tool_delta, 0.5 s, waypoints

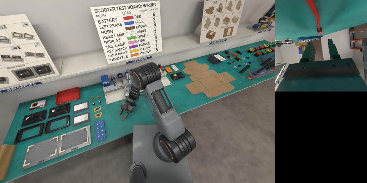R -115 705 264, -47 58 -67, 82 1 -57, 40. Base. Head 0 55. Camera 1559, 0 82 57, 100 0 0

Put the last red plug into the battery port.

R529504516504499503485 B500500500 E499500
